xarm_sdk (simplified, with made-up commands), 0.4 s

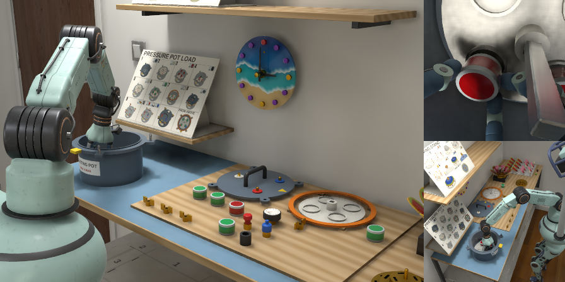R 427 445 49, -15 15 -98, -37 -93 -8, 34, tips 0 -46 147, 12 7 148, -12 8 148. Base. Camera -559 -1017 658, 70 65 -29, 68 -74 0
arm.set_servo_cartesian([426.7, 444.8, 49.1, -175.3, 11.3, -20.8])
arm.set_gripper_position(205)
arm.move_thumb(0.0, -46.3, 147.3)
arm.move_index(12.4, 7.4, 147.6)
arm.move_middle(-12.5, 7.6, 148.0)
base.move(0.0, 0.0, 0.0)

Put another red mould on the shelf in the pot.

arm.set_servo_cartesian([426.6, 444.9, 40.3, -175.2, 11.2, -20.8])
arm.set_gripper_position(117)
arm.move_thumb(0.0, -43.0, 146.9)
arm.move_index(10.8, 5.6, 146.8)
arm.move_middle(-10.7, 5.5, 147.1)
base.move(-0.1, -0.1, 0.0)
